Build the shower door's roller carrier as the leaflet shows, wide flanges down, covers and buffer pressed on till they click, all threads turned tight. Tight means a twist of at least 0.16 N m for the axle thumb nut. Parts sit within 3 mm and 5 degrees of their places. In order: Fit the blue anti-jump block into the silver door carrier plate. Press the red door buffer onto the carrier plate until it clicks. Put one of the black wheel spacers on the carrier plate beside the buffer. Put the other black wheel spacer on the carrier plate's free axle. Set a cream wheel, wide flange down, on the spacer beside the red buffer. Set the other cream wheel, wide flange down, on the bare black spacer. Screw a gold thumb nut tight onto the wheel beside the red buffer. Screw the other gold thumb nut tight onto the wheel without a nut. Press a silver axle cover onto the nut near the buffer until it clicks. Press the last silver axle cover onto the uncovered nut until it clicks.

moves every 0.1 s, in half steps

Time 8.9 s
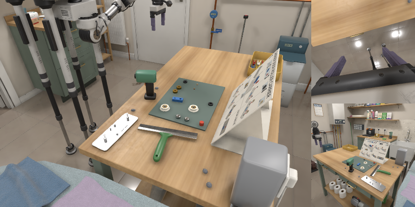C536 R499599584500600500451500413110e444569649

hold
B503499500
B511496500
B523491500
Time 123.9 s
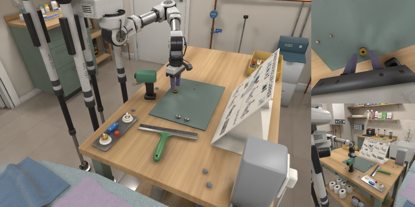C536 R518650491500600500441500419038e513573580

R500512500
hold
hold
hold
R501504498
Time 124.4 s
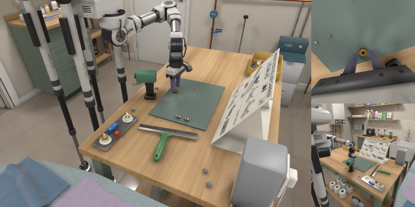C536 R518651491500600500441500419038e514574580

R501510498
R500518500
R499522502
R500520500
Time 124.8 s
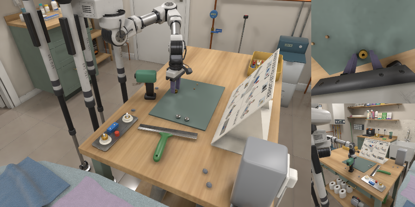C536 R518655491500600500441500419038e514575579

R500514500
R500508500
hold
hold
R500500500501498498462
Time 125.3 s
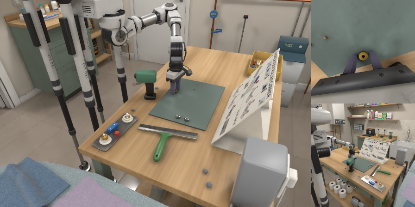C536 R518656491500600500441500419038e515576579

hold
R500500500500500500500
hold
hold
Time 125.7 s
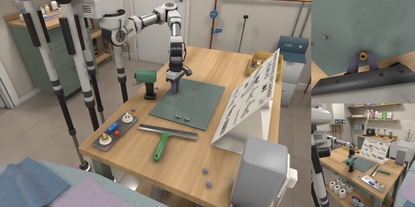C536 R518656491500600500442500419025e515576579

hold
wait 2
R500492500
R498482499
R498464499
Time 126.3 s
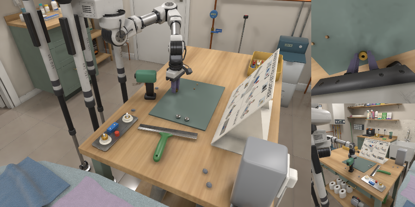C536 R518654491500600500442500419025e515575579

R500448500
R501436498500498500500
R498432496500492500500
R493442487502478501500
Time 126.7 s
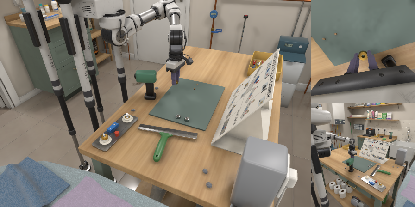C536 R518640491500600500445500416025e513569580

R490458477500460500500
R486476463500440500500
R482490455500424500500
R479498450499416502500
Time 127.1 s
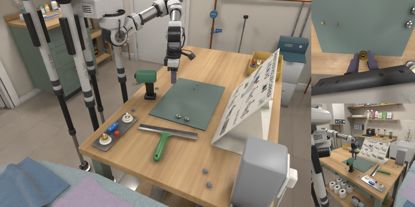C536 R515636483500600501488501401025e516562572

R480500448497414500500
R480500448498412499500e525490443
R479498447500410500500e531512445
R479500447499410502500e527508444
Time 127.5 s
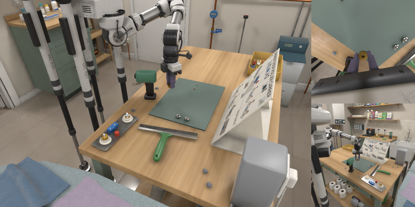C536 R510636472500600501550501413025e521561561

R480500448497412500500e518490443
R479500450498412499500e516492441
R477500448500412500500e522514443
R477500448500410500500e518508440
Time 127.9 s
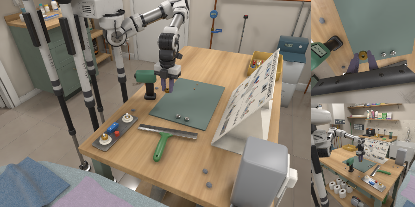C536 R506636461500600500592500460025e526561548

R477500448500410500500
R468500451498412499500e508490439
R455498451497412500500e512512440
R434500455497412500500e507504431
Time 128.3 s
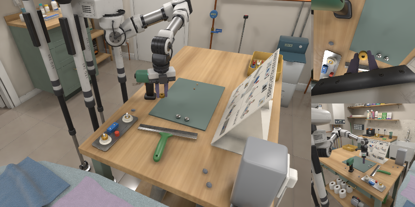C536 R498636450500600500597500523025e528560535

R417500456500410500500e501492419
R402500460500410500500e500504410
R394498459499412502500e495502407
R396502460499414502500e485492401
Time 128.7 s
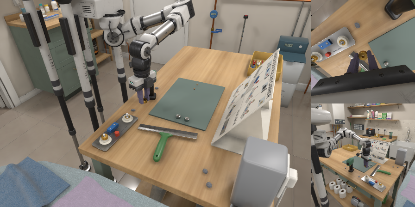C536 R478636442500600500565500576025e528560517

R402504465500418500500e486510402
R420514472500432500500e488522419
R441522478499450502500e486514438
R467530487499470502500e490512461
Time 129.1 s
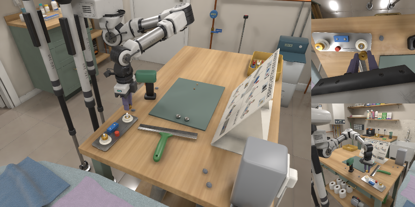C536 R462639436500600500526500597025e525562500

R487532494
R498528499500496500500
R499518502
hold
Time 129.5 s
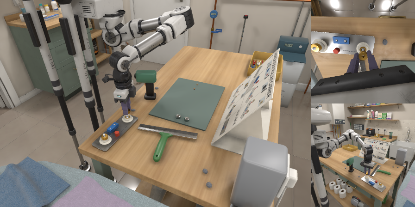C536 R461645436500600500523500597025e524564497

R500502500
hold
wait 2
R499502502
hold
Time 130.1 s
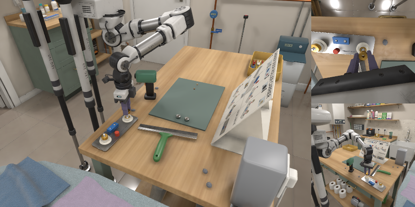C536 R461645436500600500523500597025e524565497

R499504502
R499506502
R499508502
R500510500
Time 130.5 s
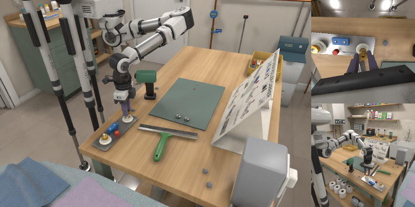C536 R461646436500600500523500597025e524565496

R500512500
R501512498
R500512500
R500512500
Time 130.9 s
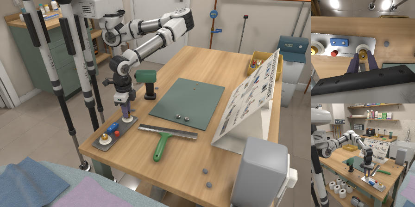C536 R461649436500600500523500597025e524566495

R500510500
R500506500
R500504500
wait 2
R500504500500544500500
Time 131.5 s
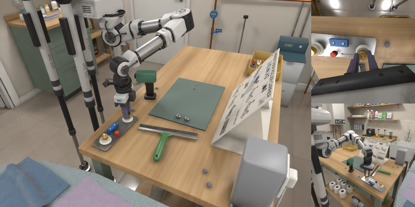C536 R461650436500600500523500597025e524567495

R500504500500586500500
R500504500500606500500
R501504498500608500500
R501504498500610500500
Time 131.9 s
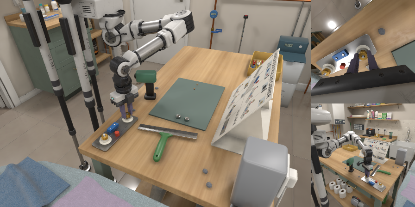C536 R461650436500600500579500562025e525569495

R501504498500610500500
R501504498500610500500
R500504500500610500500
R500504500500610500500
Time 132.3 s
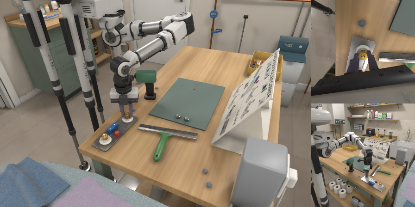C536 R461650436500600500599500488025e525571496

R500502500500608500500
R500502500500608500500
R500502500500610500500
R500502500500610500500
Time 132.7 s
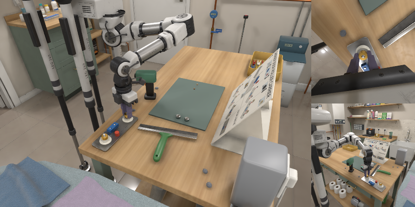C536 R461650436500600500562501422025e526572496

R500502500500610500500
R500502500500610500500
R500502500500610500500
R500502500500610500500
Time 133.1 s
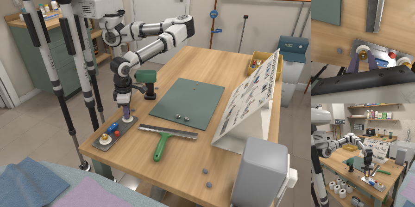C536 R461650436500600500489500401025e526574496

R500502500500608500500
R500502500498608499500
R500502500500610500500
R500500500500610500500
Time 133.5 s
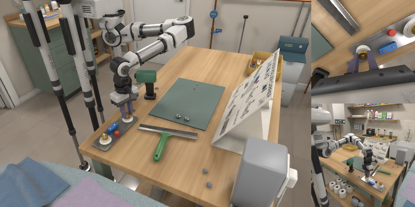C536 R461650436500600500422500437025e526575496

R500500500500608500500
R500500500500608500500
R500500500500608500500
R500500500500608500500
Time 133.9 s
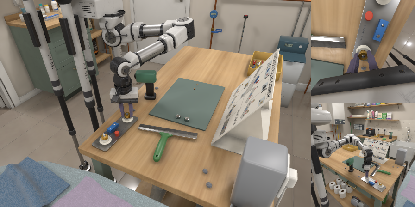C536 R461650436500600500401500510025e526576496

R502500501500602500510
R502500501500566500500
hold
hold
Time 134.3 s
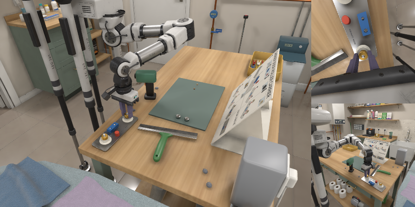C536 R461650436500600500417500556034e527577496

R500500500
hold
R500500500500492500500
R500500500500454500500e502502501
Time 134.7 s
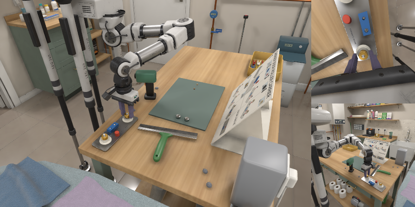C536 R461650436500600500414500551035e527576496

R500500500500412500500
R500500500500390500500
R500500500500384500500
R500500500500384500500
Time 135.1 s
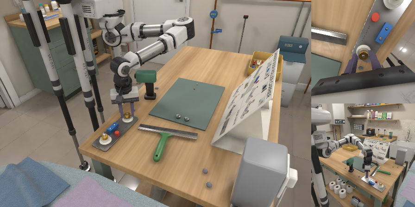C536 R461650436500600500403500475035e527576496

R500500500500384500500
R498500499500384500500e500500497
R498500499500384500500
R500500500500384500500
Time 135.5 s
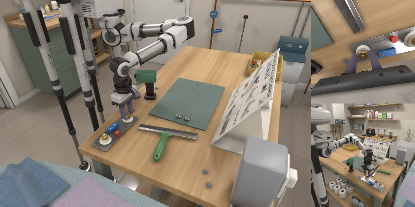C536 R461650436500600501454501411035e526575496

R500500500500384500500
R500500500499384502500
R500500500499384502500
R502498501500384500500
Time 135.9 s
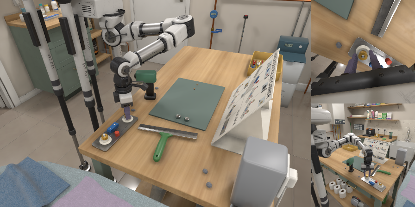C536 R461650436500600500535500406035e526573496

R500498500500384500500
R500500500500384500500
R500500500500384500500
R500500500500384500500
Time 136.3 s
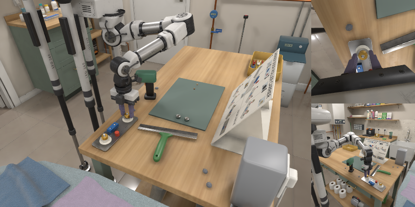C536 R461650436500600500593500464035e526571496

R500500500500384500500
R500500500500384500500
R500500500500384500500e497496497
R500500500500386500500
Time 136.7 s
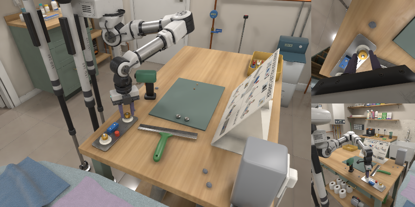C536 R461650436500600500589500545035e525569495

R500500500500386500500
R500500500500384500500
R500500500500384500500
R500498500500384500500
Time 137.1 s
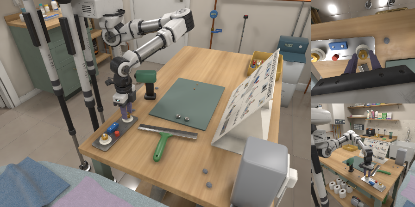C536 R461650436500600500527500596035e525567495

R500500500500392500465
R500500500500430500500
R500500500500472500500
hold
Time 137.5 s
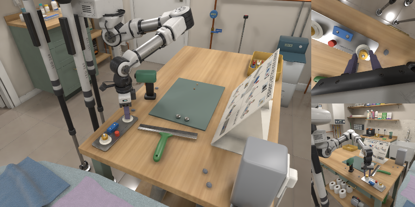C536 R461649436500600500485500599031e524565495

hold
hold
hold
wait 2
R500500500500546500500
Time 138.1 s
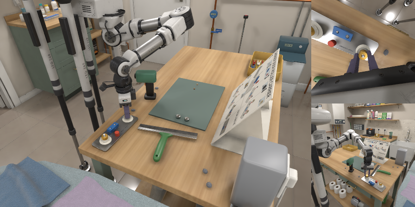C536 R461649436500600500488500599024e524565495

R500500500500592500500
R500500500500614500500
R500500500500616500500
R500500500500616500500
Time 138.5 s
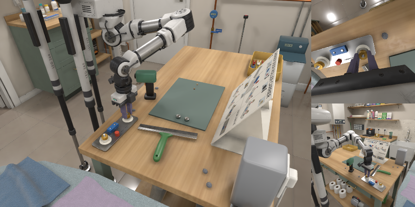C536 R461650436500600500564500577024e525567495

R500500500500616500500
R500500500500616500500
R500500500500616500500e503520500
R500500500500616500500
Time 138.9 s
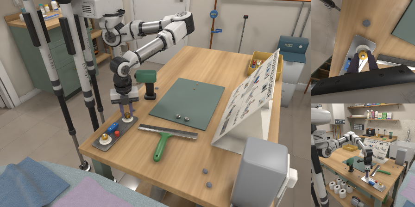C536 R461650436500600500600500504024e525570495

R500500500500616500500
R502500501500616500500
R502500501500616500500
R502500501500616500500
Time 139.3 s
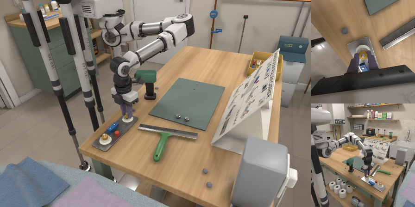C536 R461650436500600500570500428024e526572496

R500500500500616500500
R500500500500616500500
R500500500500616500500
R502500501500616500500
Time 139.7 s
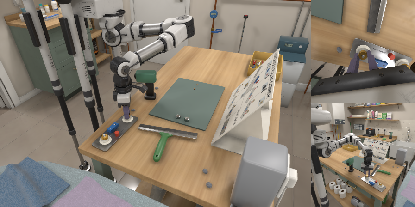C536 R461650436500600500494500400024e526574496

R502500501500616500500
R502500501500616500500
R500500500500616500500
R500500500500616500500
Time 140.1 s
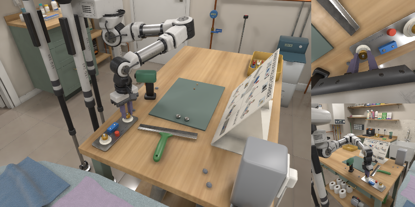C536 R461650436500600501422500438024e526575496

R500500500498616499500
R500500500498616499500
R500500500500616500500
R500500500500616500500
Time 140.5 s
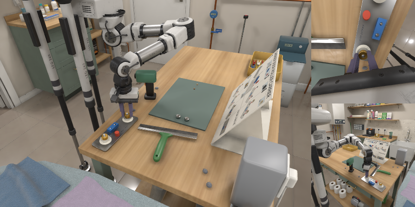C536 R461650436500600500401500517024e527576496

R500500500500608500510
R500500500500568500500
R500500500500526500500
hold
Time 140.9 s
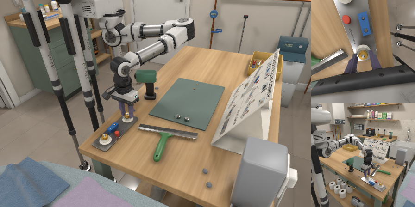C536 R461650436500600500416500555034e527577496

R500500500500494500500
R500500500500454500500e502504501
R500500500500410500500
R500500500500388500500
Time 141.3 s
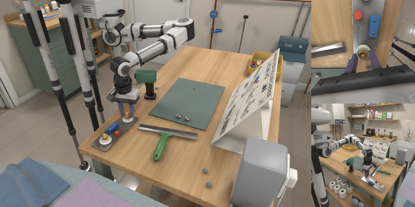C536 R461650436500600500401500515034e527577496

R500500500500384500500
R500500500500384500500
R500500500500384500500
R500500500500384500500
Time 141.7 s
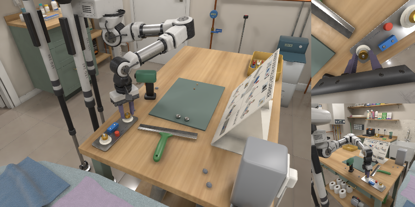C536 R461650436500600500422500437034e526575496

R500500500500384500500
R500500500500384500500e500500500
R500500500499384502500
R500500500499384502500
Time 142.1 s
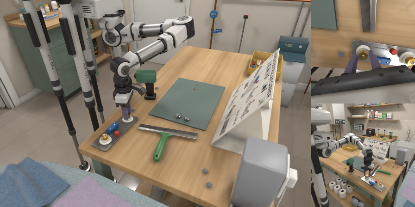C536 R461650436500600500495500400034e526574496

R500500500500384500500
R500500500500384500500
R500500500500386500500
R500500500500386500500
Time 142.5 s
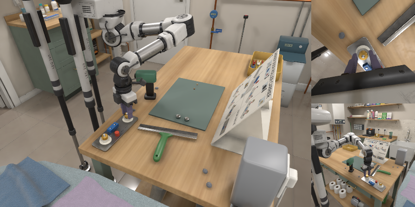C536 R461650436500600501570500429034e526572496

R498500499500384500500
R500500500500384500500
R500500500500384500500e500496500
R500500500500384500500
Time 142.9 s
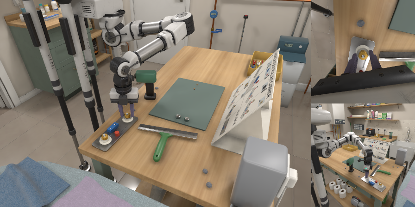C536 R461650436500600501600500505034e525571495

R500500500500384500500
R500500500500384500500
R500500500498384499500
R500500500498384499500
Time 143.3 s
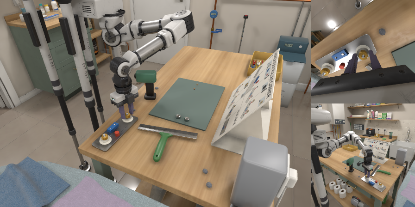C536 R461650436500600500563500578034e525568495

R500500500500384500500
R500500500500384500500
R500500500500392500466e500492503
R500500500500430500500
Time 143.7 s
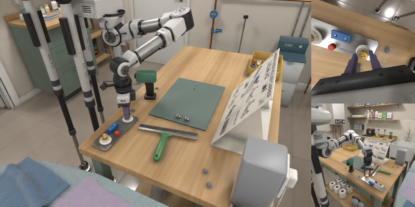C536 R461650436500600500490500599034e524566495

R500500500500472500500
hold
hold
hold
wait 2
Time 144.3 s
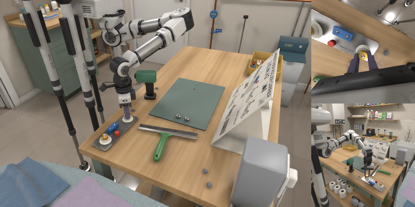C536 R461650436500600500485500599024e524566495

R500500500500546500500
R500500500500594500500
R500500500500614500500
R500500500500616500500
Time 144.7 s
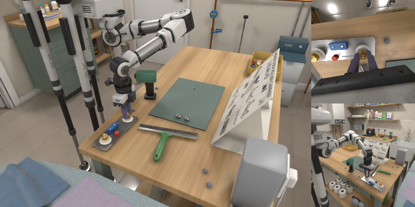C536 R461650436500600500546500589023e525567495

R500500500500616500500
R500500500500616500500
R500500500500616500500
R500500500500616500500
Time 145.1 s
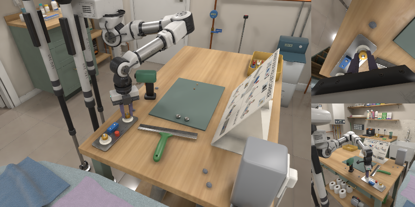C536 R461650436500600500597500525023e525569495

R500500500500616500500
R500500500500616500500
R500500500500616500500
R500500500500616500500
